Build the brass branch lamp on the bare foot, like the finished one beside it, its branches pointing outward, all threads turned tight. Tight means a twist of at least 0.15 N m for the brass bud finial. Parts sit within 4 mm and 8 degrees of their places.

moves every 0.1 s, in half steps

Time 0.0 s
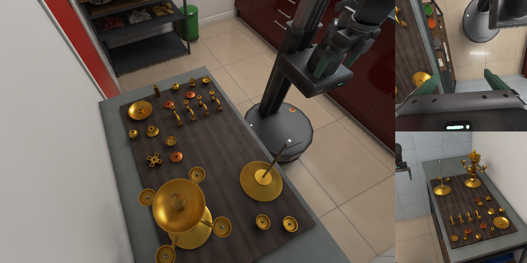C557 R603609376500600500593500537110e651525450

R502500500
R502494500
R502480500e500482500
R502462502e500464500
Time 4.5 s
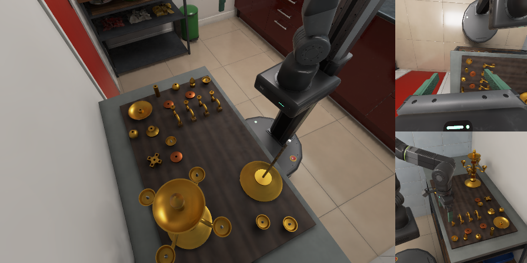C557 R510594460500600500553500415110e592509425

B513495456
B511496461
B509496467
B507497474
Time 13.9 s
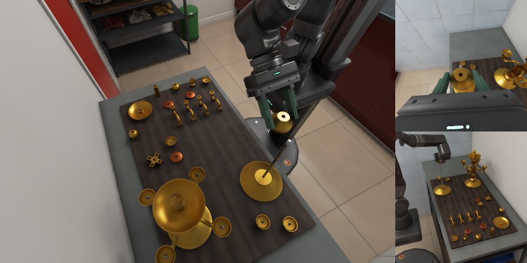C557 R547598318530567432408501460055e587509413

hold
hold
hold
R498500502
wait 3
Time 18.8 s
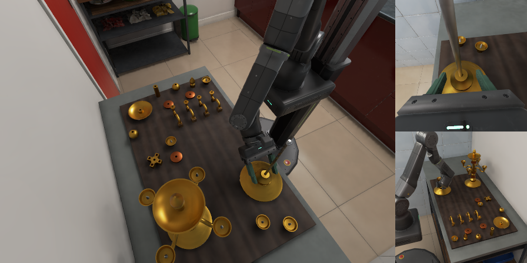C557 R551665308530567432409500460072e552535368

R478484548
R451482556500502500500
R427488554500502500496
R404494547502502500500
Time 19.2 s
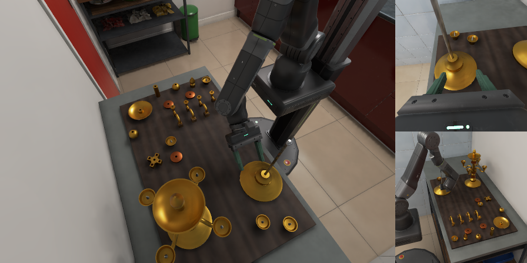C557 R538662319529567431408500461072e547533376

R389496539
R383498534502502500500
R383498534502504502500
R383498534
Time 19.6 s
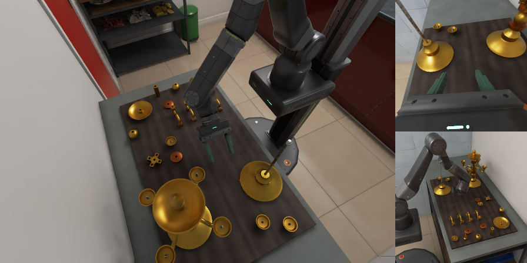C557 R512661327528568432407500462068e536536383

R383498534502502502500
R381498534
R383498534502502502500
R387498533502504502500
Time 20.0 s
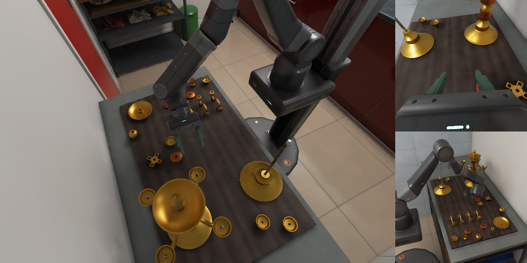C557 R486661334527569433407500463068e525543388

R396498530502504500500
R418498524
R445498518
R475498507
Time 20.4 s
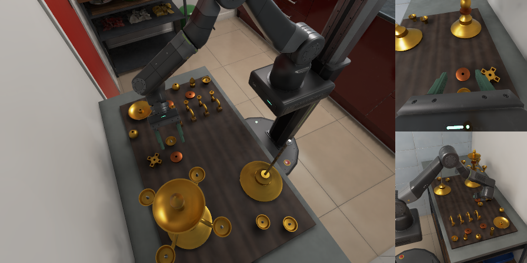C557 R469661339526569433407501464068e517550392

R494498501
hold
hold
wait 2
R504500498
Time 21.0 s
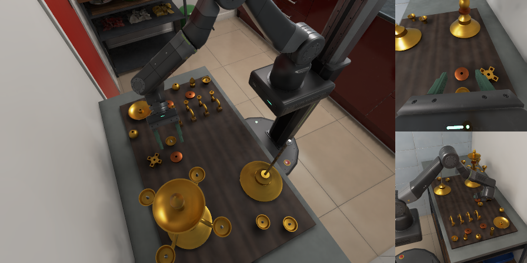C557 R469661339526569433407500464068e516550392

hold
hold
R502498500
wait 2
R505520489
R509544479
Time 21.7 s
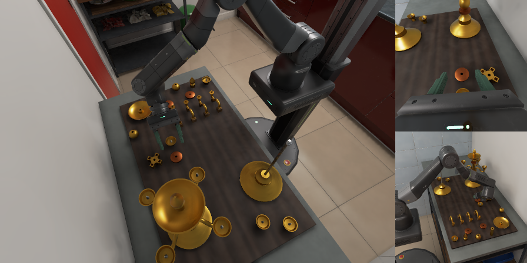C557 R470663338526569433407500464068e516551391

R511552475
R511546477
R510536481
R508528487
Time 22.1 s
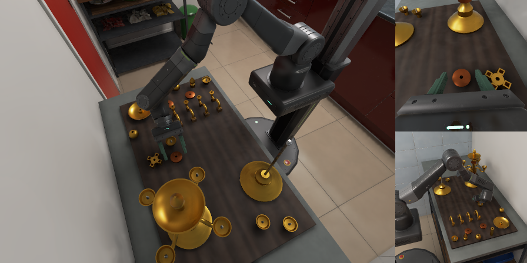C557 R472673332526569433407500464068e513558386

R505514495
R502504500
hold
R502498500500500502460
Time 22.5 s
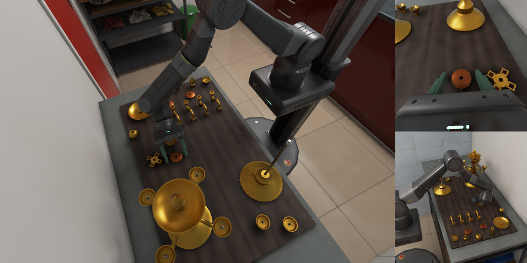C557 R472675332526569433407500464068e512559386

R502498500500500502460
R502498500500500500460
hold
hold
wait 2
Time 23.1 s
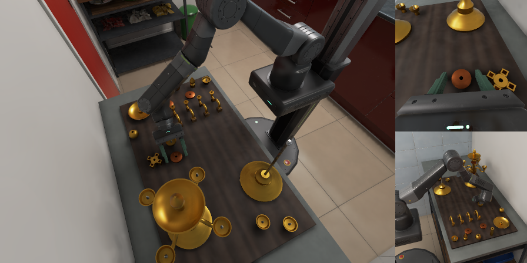C557 R472675331526569433407500464067e512559386

hold
R502498502500500500460
R502498502500500500490
R502498500500500500490
R502498500500500500490
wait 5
R508470499
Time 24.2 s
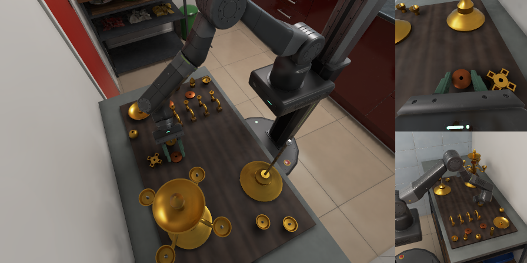C557 R472675331526569433407500464047e512559386

R518442498
R545420493
R570410486
R587408482500498500500
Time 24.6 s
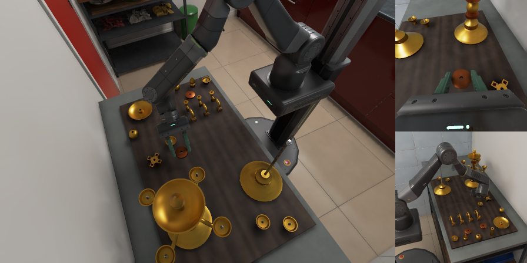C557 R481660330525569433407500465047e523545387

R591412483
R593414483500498500500
R593412483
R593412483500496500500
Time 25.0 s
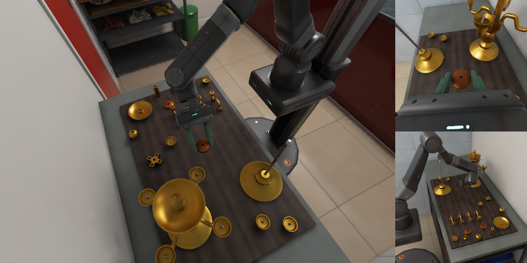C557 R501641326526570433407499464047e543528390

R593412483
R593414483
R593414483
R592412485500498498500
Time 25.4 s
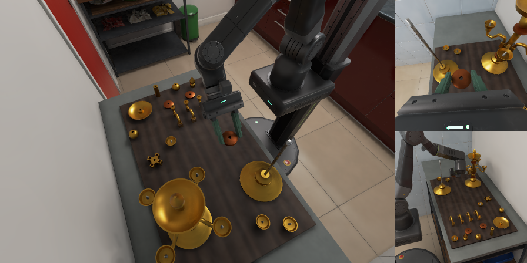C557 R522622321526570434407499462047e565516397

R592412485500496498500
R591414483
R585420484498498500500
R566438490
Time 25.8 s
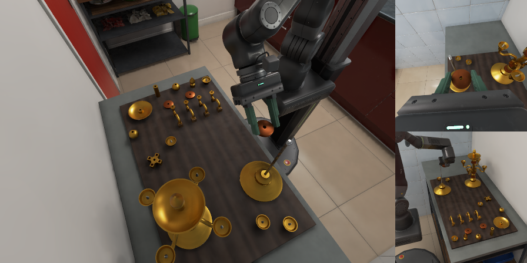C557 R541603318528570434408500461047e583510409

R545458493
R521478496
hold
hold
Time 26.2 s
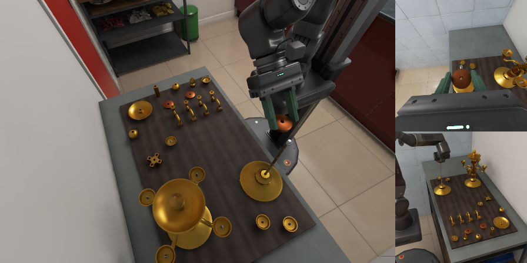C557 R547598317528570434408500461047e588509413

R500500502
hold
hold
hold
R498500504
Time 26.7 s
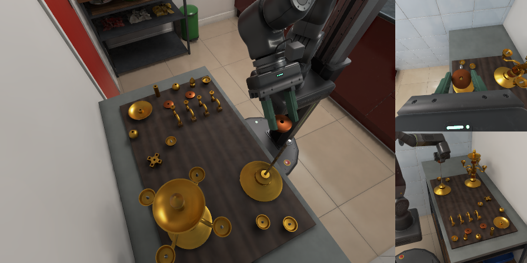C557 R547598317528570434408500461047e588509413

hold
R500498502
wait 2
R508498483
R516498466
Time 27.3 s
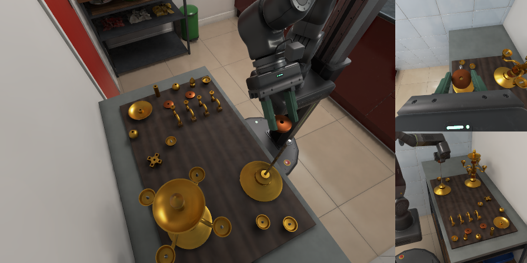C557 R548598315528569434408500461047e587509412

R519500458
R517502462
R511510475
R505516491
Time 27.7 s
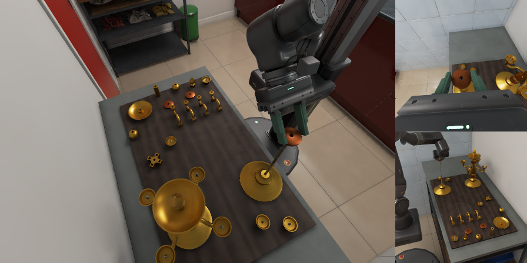C557 R551599307528570434408500461047e586510408

R502518500
R500520502
R500518502
R500514502
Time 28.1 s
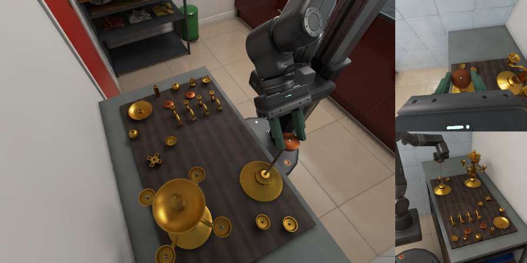C557 R551604307528570434408500461047e585510406

R500506502
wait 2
R502498502
hold
R500512502
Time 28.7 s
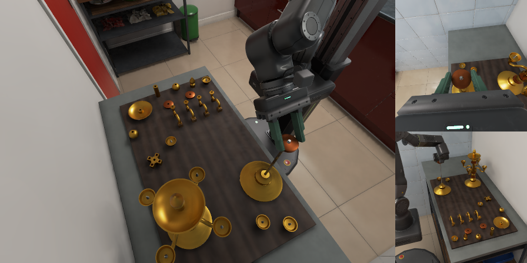C557 R551605307528570434408500461047e584511405

R500538502
R500566502
R500588502
R500598502
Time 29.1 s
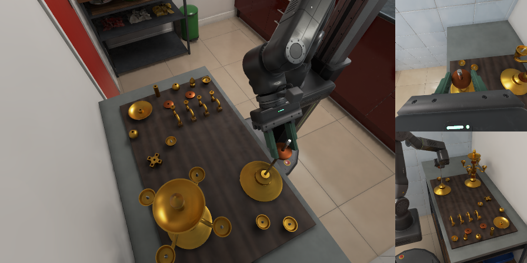C557 R551618307528569434408500460047e579513398

R500600502
R500600502
R500600502
R500594502
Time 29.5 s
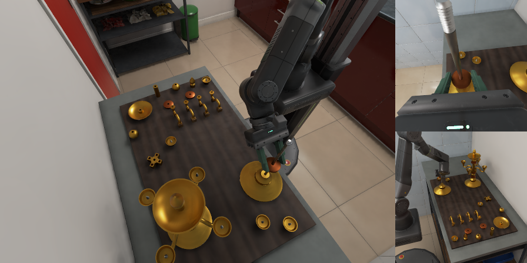C557 R551641307528569434408500461047e568520383

R500584502
R500564502
R500542502
R502522502500500500517
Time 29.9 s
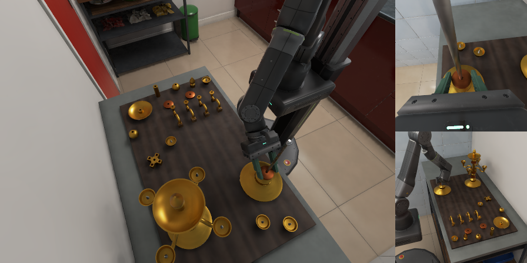C557 R551656307528569434408500461047e559528373

hold
hold
hold
hold
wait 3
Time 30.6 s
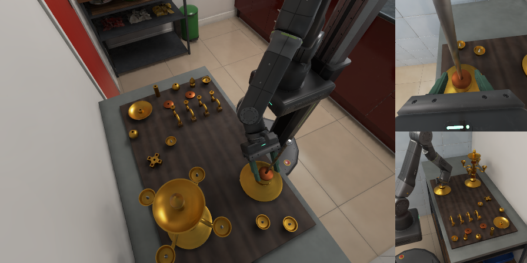C557 R551657307528570434408500461064e559529372

R491492525
R478484552
R460484578
R447490592500498500496
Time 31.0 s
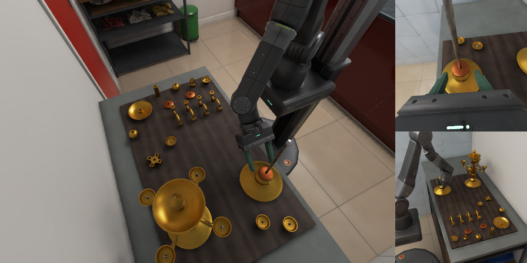C557 R546655316528569434408500461064e556526378

R436496597
R434500599
R432504598
R432504598498500500500
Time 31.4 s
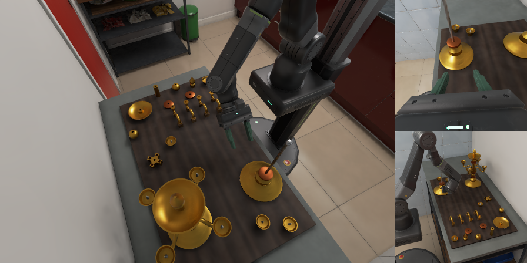C557 R532655338529569434408500460060e546526390

R432504598
R432506598
R432506597
R432504597
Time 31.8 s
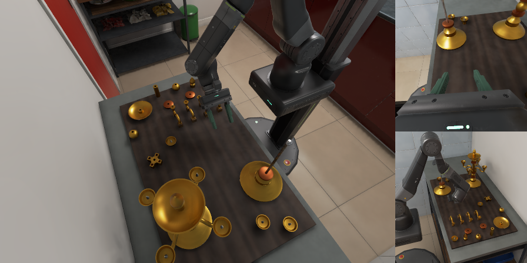C557 R516656359529568433408500460060e536529402

R432504597500498500500
R432504597
R432506597500500500500
R432504597
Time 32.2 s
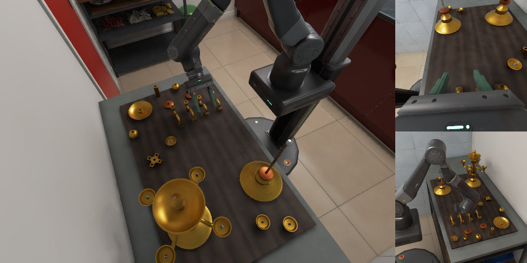C557 R501657381530568433409500460060e527534415

R434504597
R434504597500500500500
R432504597
R432506595500498500500
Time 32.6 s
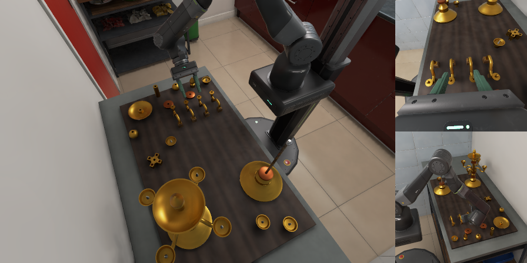C557 R486658403530567433409500460060e519540427

R434506595
R434504595498500500500
R437502591
R441504586
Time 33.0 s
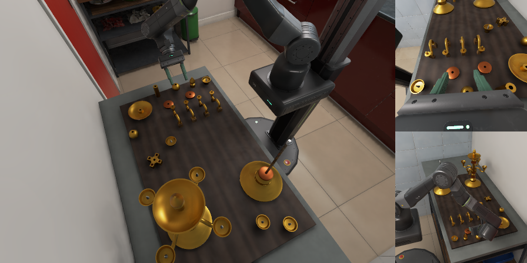C557 R471659424531567432409500459060e511551439

R454502565
R471502543
R488500519
hold
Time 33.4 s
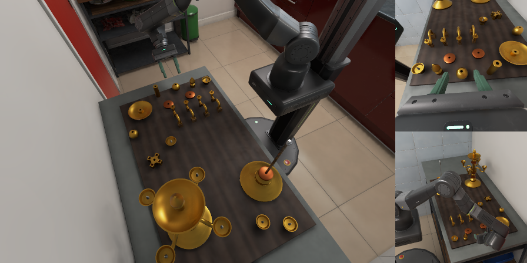C557 R463660435531567432409500459060e508557445

hold
hold
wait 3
R502496496
hold
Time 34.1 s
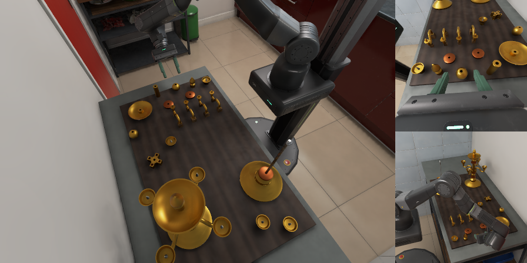C557 R463660434531567432409500459060e508557445

hold
hold
R507522489
R513544477
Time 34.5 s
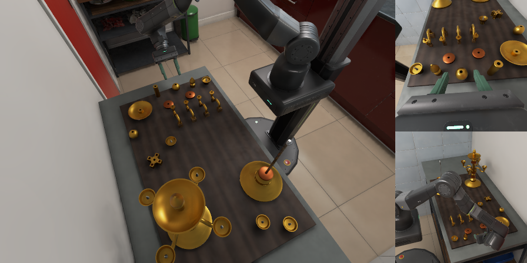C557 R464663433531567432409500459060e507557445

R515552474
R515548476
R513538479
R508528485
